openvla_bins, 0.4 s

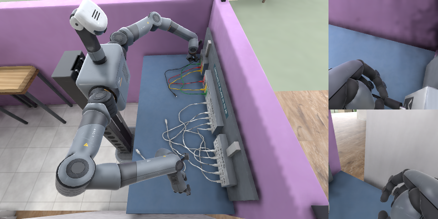R 113 372 756, 44 38 81, 10 88 -47, 6, tips 17 31 108, 25 62 109, 6 44 75, -13 40 66. L 278 -433 1338, 58 48 66, 61 28 -74, 0, tips 12 -38 107, 24 -50 110, 6 -45 64, -14 -43 57. Base. Camera 984, -4 -53 -85

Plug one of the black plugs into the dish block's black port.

128 128 128 128 128 128 15 128 128 128 128 128 128 128 128 128 128 128 128 130 130 132 128 128 128 0 130 122 125 128 132 125 128 128 128 128 128 128 128 128 128
